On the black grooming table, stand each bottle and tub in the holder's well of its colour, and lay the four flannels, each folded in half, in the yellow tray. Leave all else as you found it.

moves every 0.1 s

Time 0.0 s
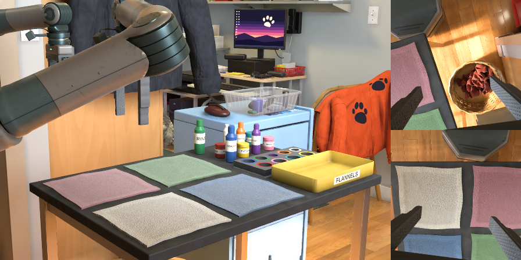C513 R459572584500600500448500586128e480519503 L394575672500600500448500585128e314522697

R500499499 L500499499
R501499494500502500500
R503499486500504500500
R506499474500508500500
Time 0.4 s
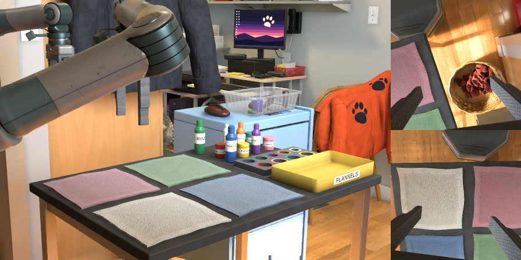C513 R460572582500600500451500587128e481519502 L394576672500600500448500585128e314522697

R510498462500511500500
R513498453500515500500
R515497446500517500500e498504446
R516497442500518500500e496505442
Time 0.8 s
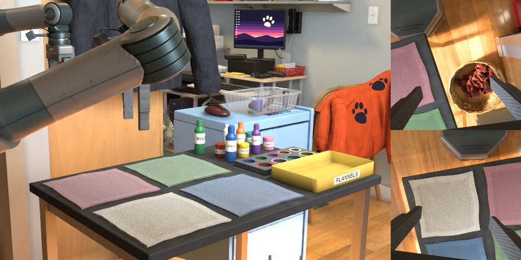C513 R464572566500600500466500594128e481520487 L394576672500600500448500585128e314522697

R516497441500519500500e493506441
R516497441500519500500
R516498441500519500500 L499499499
R516498441500519500500 L499499499
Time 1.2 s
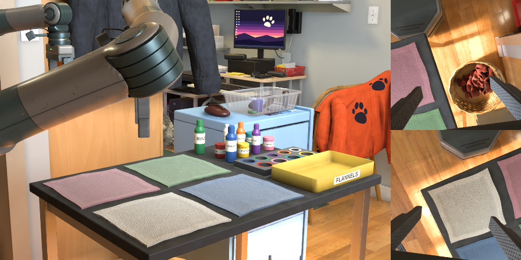C513 R470571547500600501488499599128e478523466 L394575672500600500448500585128e314522697

R516498440499519500500e486516446
R516497441499518500500e483514448
R516497441499518500500
R516497441500519500500
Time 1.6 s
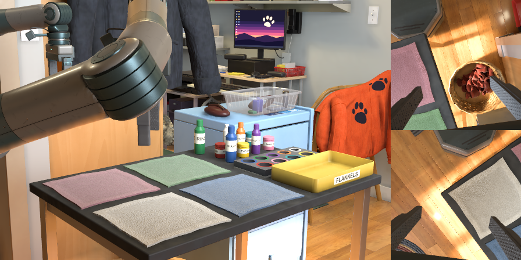C513 R476570527500600500510500600128e472528448 L394575672500600500448500585128e314522697

R516498441500519500500
R516498441499519500500
R516497441499519500500
R515497444499518500500
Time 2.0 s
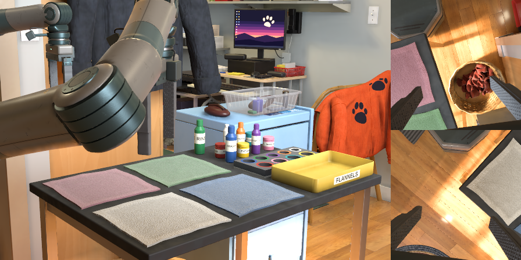C513 R481570507500600501532499595128e465536433 L394575672500600500448500585128e314522697

R514498448499517500500e479516469
R511498456499514499500e480508475
R509498466499511499500e482502480
R505498478e489501488
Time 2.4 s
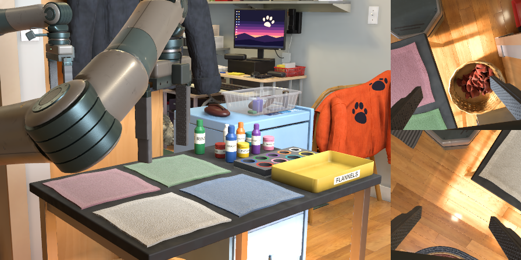C513 R485569492500600500547500589128e458541423 L394575672500600500448500585128e314522697

R502499489500503500500e494499494
hold
hold
hold
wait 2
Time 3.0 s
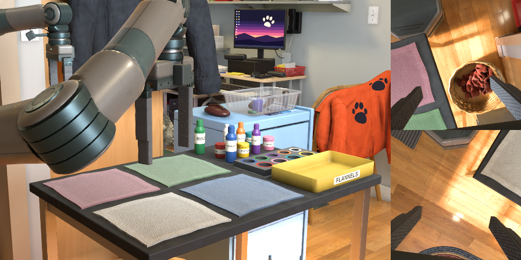C513 R486569491500600500548500588128e456541421 L394575672500600500448500585128e314522697

hold
R498498500
hold
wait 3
B500496500
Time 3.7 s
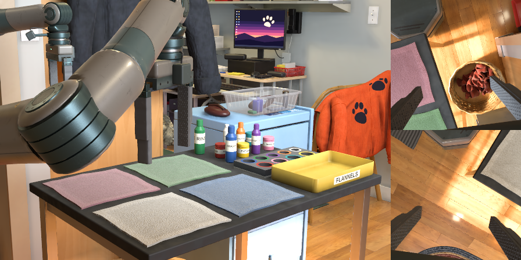C513 R486569491500600500548500588128e456541421 L394575672500600500448500585128e314522697

B500489500
B501481500
B501474500
B501468500
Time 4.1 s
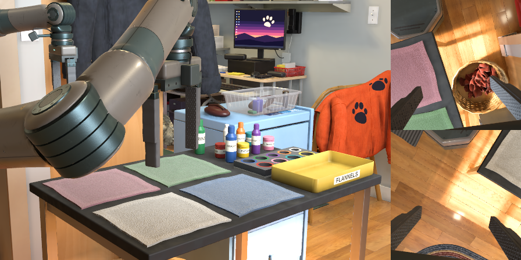C513 R490569483500600500548500588128e460540415 L399576664500600500448500585128e318522691

B501462501
B501456501
B501450500
B502445500
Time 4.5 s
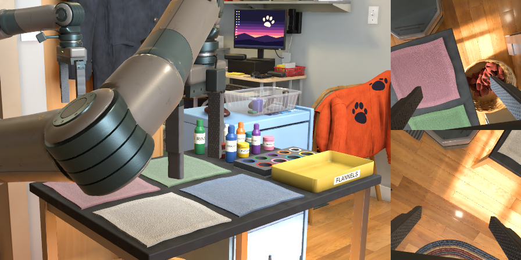C513 R501569466500600500548500588128e471541399 L410575647500600500448500585128e328522675

B502441500
B502437501
B502434501
B502432501
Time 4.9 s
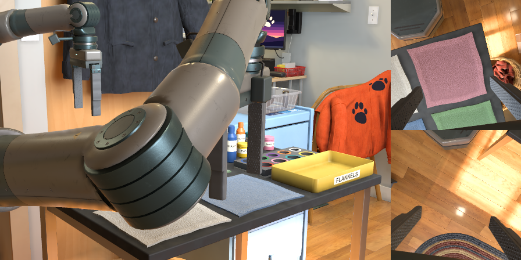C513 R517569443500600500547500588128e486541376 L425575624500600500448500585128e343522652

B502431500
R499499499 B502429500
B502429500
B502430501
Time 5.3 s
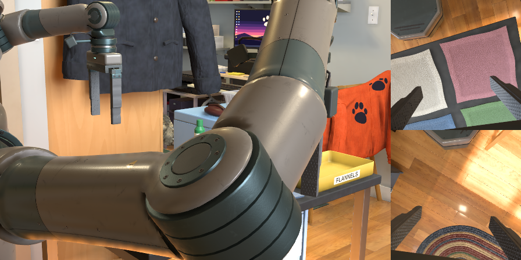C513 R535569416500600500547500588128e503541350 L442575597500600500448500585128e360522626

B502432501
B502434500
B502436500
B502440501
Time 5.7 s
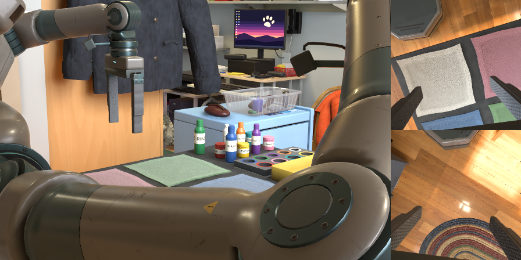C513 R549569395500600500547500588128e520541325 L456575576500600500448500585128e376522601

B501444501
B501449500
B501454500
B501460500
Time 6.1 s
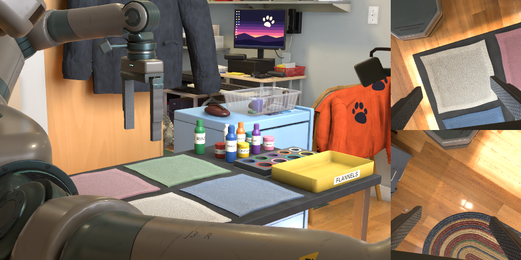C513 R563569374500600501547500588128e533541306 L470575555500600500447500585128e388522581

B501467500
B501474500
B501480500
B501487500
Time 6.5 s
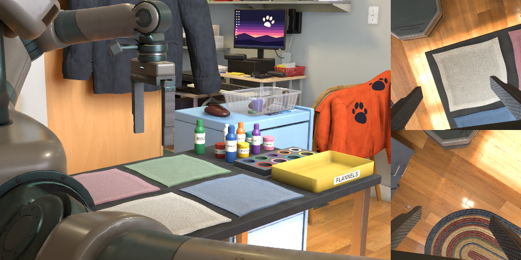C513 R569569365500600501547500588128e539540296 L476575546500600500447500585128e395522571

B500494500
B501498502
B504497505
B507493510
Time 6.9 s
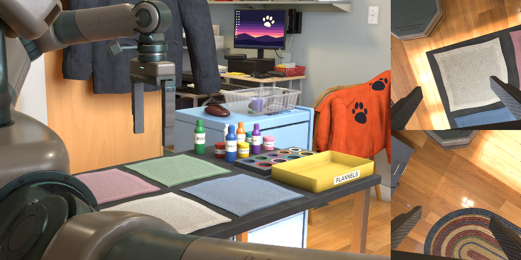C513 R570569366500600500546500589128e542541295 L476575546500600500447500584128e396522570

B511489514
B514486518
B517483521
B520480526
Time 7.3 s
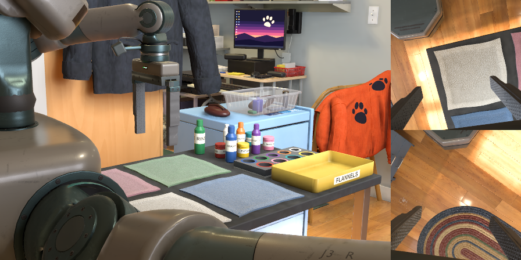C513 R580569372500600500542500591128e556541300 L477575547500600500442500582128e396522566

B524478530
B527476534
B530473537
B532470541
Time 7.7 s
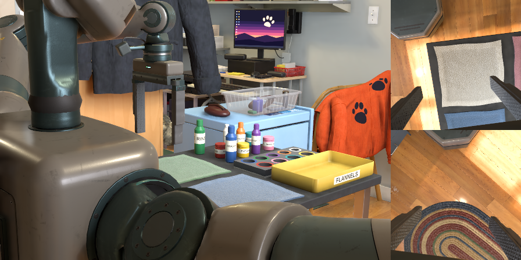C513 R602569388500600500531500595128e582541312 L479575549500600500433500574128e395522560

B535467544
B538465547
B540464550
B542462553
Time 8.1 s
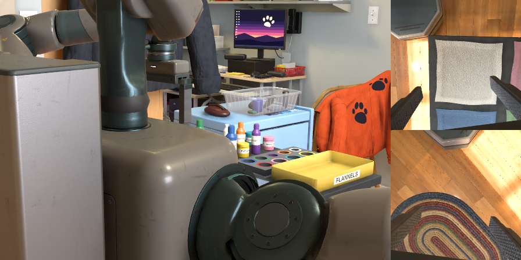C513 R626569412500600500516500599128e617541333 L480575553500600500423500564128e396522552

B545460556
B547458559
B549457561
B550456562
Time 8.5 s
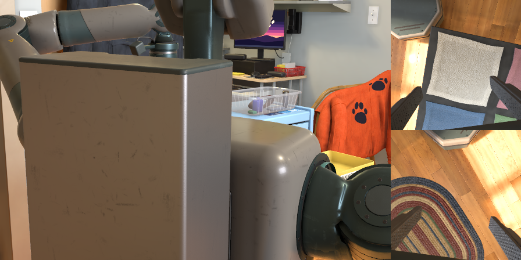C513 R651569445500600500498500600128e655541366 L481575557500600500413500548128e399522541

B552454563
B553453565
B554453567
B555453568
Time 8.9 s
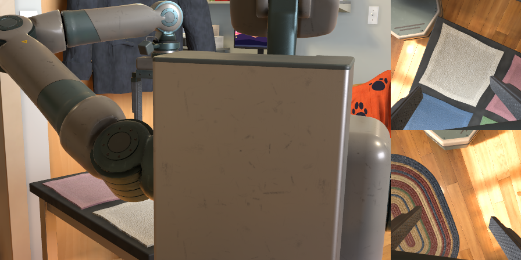C513 R670569487499600500478500598128e690541410 L482575563500600500405500530128e404522530

B555452568
B555451568
B555451568
B556451569
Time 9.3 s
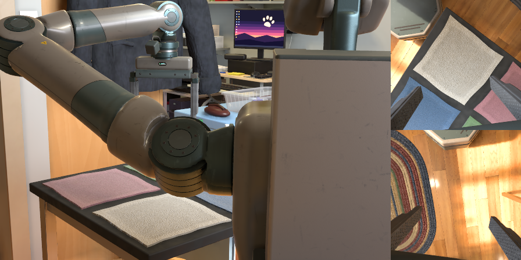C513 R681569534499600500458500591128e717541462 L481575568500600500400500509128e412522520

B556452568
B555452567
B553453567
B552454566
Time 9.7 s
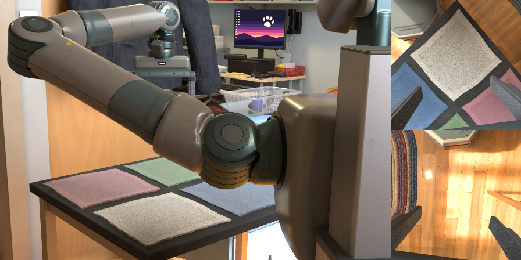C513 R682569582499600500440500580128e732541519 L479575574500600500401500488128e421522512

B552455564
B551455562
B549456560
B546458558
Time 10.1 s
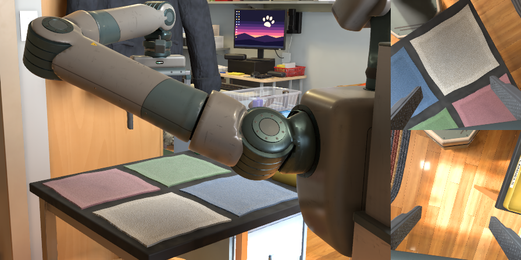C513 R674569625500600500426500567128e735541573 L476575578500600500405500470128e431522507

B544460556
B542462553
B540464550
B538466547
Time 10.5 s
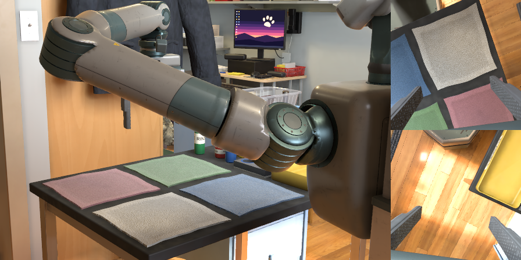C513 R661569659500600500416500554128e729541619 L473575581500600500411500455128e441522503

B535468544
B532470541
B529473537
B527475533
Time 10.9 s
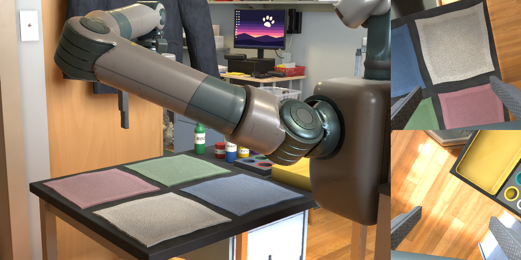C513 R648569683500600500410500544128e720541653 L471575583500600500417500444128e448522502

B524478530
B520481526
B517484522
B514487518
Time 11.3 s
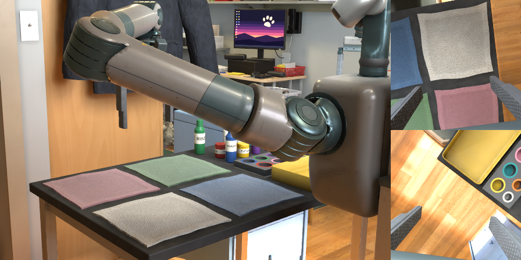C513 R638569697500600500407500537128e711541675 L469575584500600500422500438128e453522502

B510490514
B507493509
B504496505
hold
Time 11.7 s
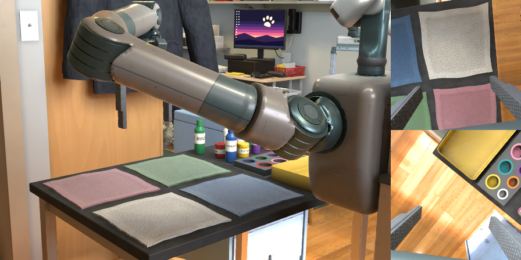C513 R634569702500600500406500534128e708541683 L468575585500600500423500436128e455522502

hold
hold
hold
hold
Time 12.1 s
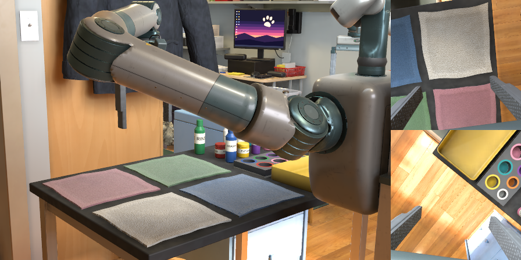C513 R634569701500600500406500534128e708541683 L468575584500600500423500436128e455522502

R500498499 L500498499
R501492499e499492501 L500492499e500493501
R501483499e499483501 L501483499e500484501
R500473499e499475501 L501474499e500476502
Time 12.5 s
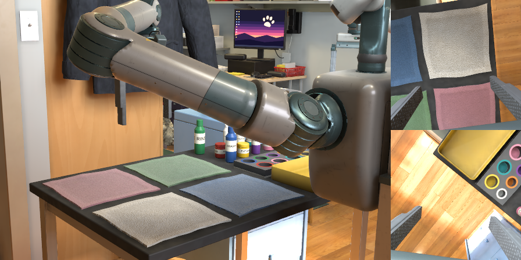C513 R634566702500600500406500534128e708538683 L468572585500600500423500436128e455519502

R500467498e497471501 L501468499e500472502
R500468498e498471501 L500468499e500472502
R500470499e498472501 L500470499e500472501
R500473499e499473501 L500472499e500473501
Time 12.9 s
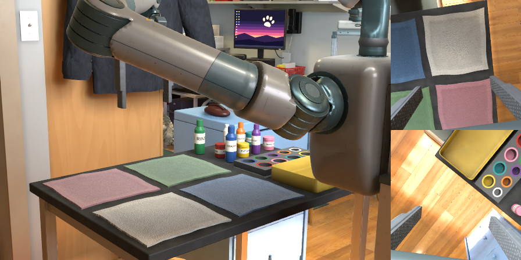C513 R634555702500600500406500534128e707529683 L468562585500600500423500436128e455510502

R501474499e499474500 L500474499e500474501
R501479499e501477500 L501480499e499477501
Re501484500 L501488499e499484501
hold
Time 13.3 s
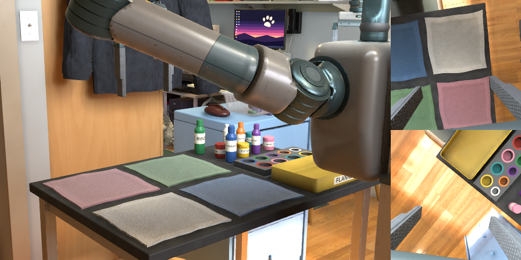C513 R634549702500600500406500534128e708521683 L468555585500600500423500436128e455502502

hold
hold
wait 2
R493502497500497500500
R485506496500493500500
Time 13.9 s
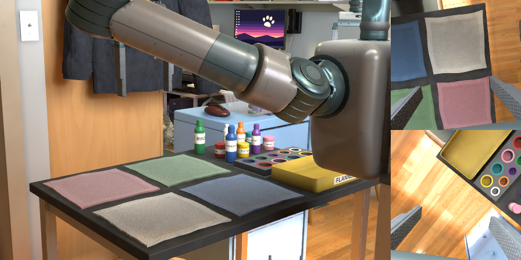C513 R634549701500600500406500534128e707521683 L468555585500600500423500436128e455502502

R473511494500488500500
R464515493500484500500
R456519491500480500500
R452521490500478500500
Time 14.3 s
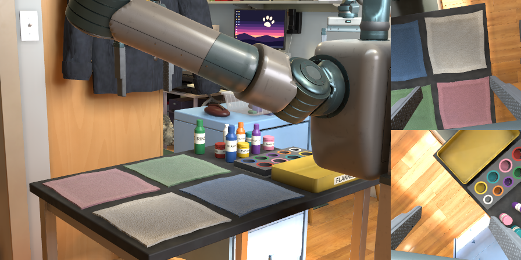C513 R623554700500600499402500517128e701518687 L468555585500600500423500436128e455501502

R450522489501477501500e465486516
R450522489501477501500
R450522489500477501500
R450523489500477501500
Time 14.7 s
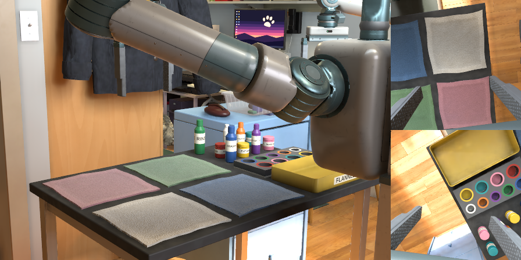C513 R606562696500600500400500490128e689513692 L468555585500600500423500436128e455501502

R450523490500477501500 L500499499
R450523490500477501500e452495515
R450522490500477500500e451495514
R450522490500478500500e450498513
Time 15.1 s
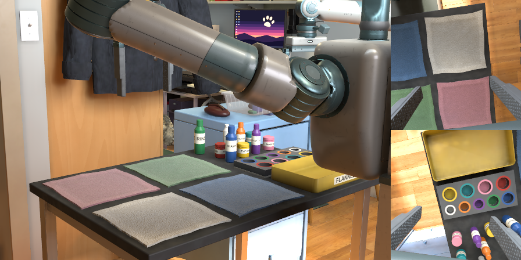C513 R589570694500600500407500464128e673511698 L468555585500600500423500436128e455501502

R452521490500479501500e452500511
R456520491500480501500e456502509
R465516493500484501500
R475511495501488501500
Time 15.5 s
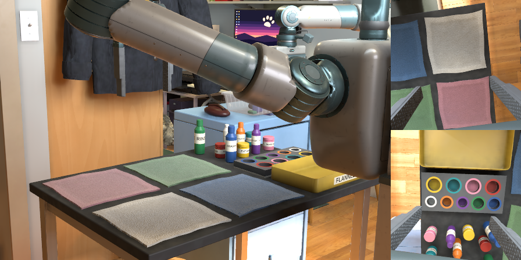C513 R573577691501600500418500443128e658511701 L468555585500600500423500436128e455501502

R486506496
hold
R499500499500499501500
hold
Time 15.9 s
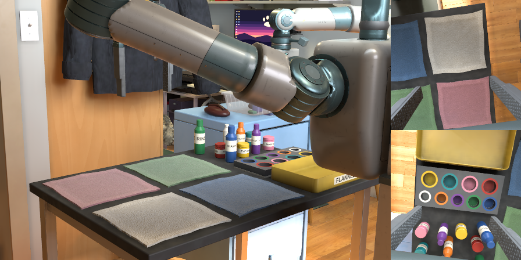C513 R570579690500600500421500438128e654512702 L468555584500600500423500436128e455501501

hold
R501499500500500500500
R501501503500500500494
R501505510
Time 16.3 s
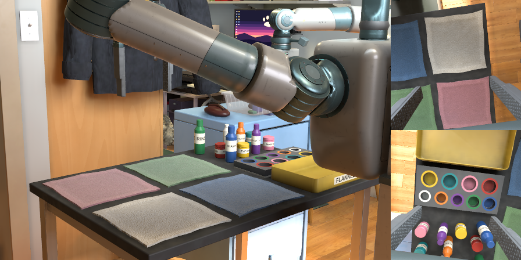C513 R570579690500600500421500438122e654512702 L468555584500600500423500436128e455501501

R500512520500500500489
R500519531
R500525540500500500486
R500528547
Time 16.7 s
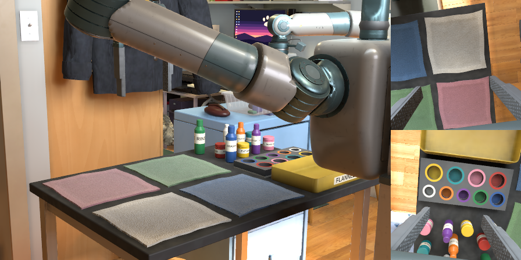C513 R569585699500600500421500438097e654516703 L468555584500600500423500436128e455501501

R500530550500500500486e497517504
R500530551
R500531552501500500487
R500531552
